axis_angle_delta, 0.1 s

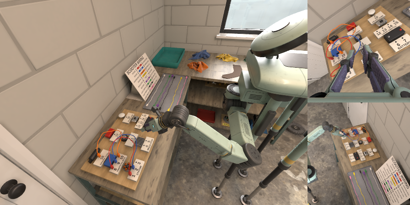R 672 359 213, 70 -13 -70, -45 -85 -29, 20. Base. Camera 439 808 812, 28 -71 -64, -94 -33 -5

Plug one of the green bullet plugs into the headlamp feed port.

position: 1.4 -5.7 0.0; rotation: 0.57 0.57 -0.59 10.1
base: 0.0 0.0 0.0
